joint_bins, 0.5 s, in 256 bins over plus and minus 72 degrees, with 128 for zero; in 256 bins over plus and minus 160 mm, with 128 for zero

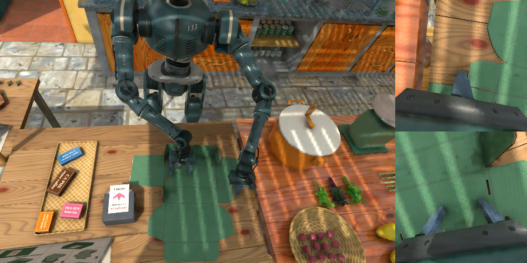R joints 61 -5 -93 53 52 -66 66, 521 60 17, 27 1 -96, 3 -100 0, 80. L joints 59 37 -82 55 66 -50 26, 607 329 15, 33 1 -94, 3 -100 0, 0. Torso joints 486. Base. Camera 991 22 1023, -57 10 -81, 0 99 12

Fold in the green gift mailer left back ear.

128 128 128 128 128 128 128 186 128 127 128 129 126 128 131 1 128 128 128 128
